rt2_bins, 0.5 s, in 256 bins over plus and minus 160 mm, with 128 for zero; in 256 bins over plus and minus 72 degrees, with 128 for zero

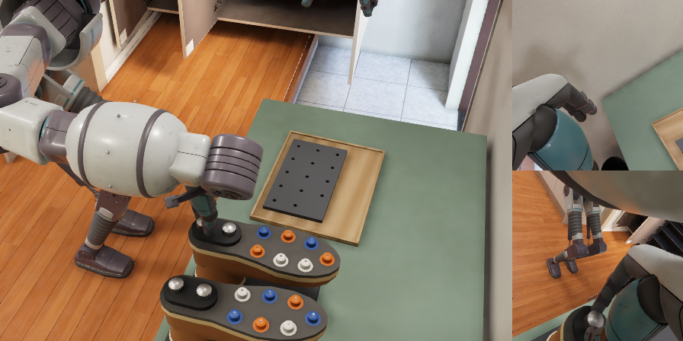R 624 -609 196, 0 0 -100, -60 80 0, 8, tips 20 35 153, 25 74 154, 9 54 86. L 760 -23 346, 0 0 -100, -100 0 0, 119, tips 22 14 152, 30 -130 154, 6 -130 154. Base. Camera 922 -1331 1052, -19 70 -69, 97 26 0

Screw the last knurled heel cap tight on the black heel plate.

0 130 126 128 129 128 28 255 129 128 128 128 128 129 128 129 124 128 128 128 128 128 128 0 128 128 128 128 128 128 128 128 128 128 128 128
